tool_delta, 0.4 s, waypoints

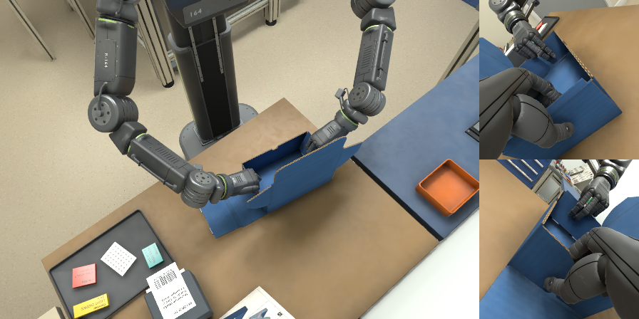R -23 904 404, 24 96 10, 87 -26 41, 0, tips 15 32 103, 22 42 106, 7 42 104, -9 36 47, -18 35 42. L 163 886 498, -12 99 -10, 86 15 48, 13, tips 13 -28 104, 19 -53 105, 5 -53 104, -9 -37 47, -18 -34 45. Base. Camera 938, -5 88 47, 100 6 0

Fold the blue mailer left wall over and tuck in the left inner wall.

R501499508500502500500t503519492i497492497m498493496r500500500l500500500 L500502499514502498487t504469484i499514495m500515493r500501501l500499498 B500500500
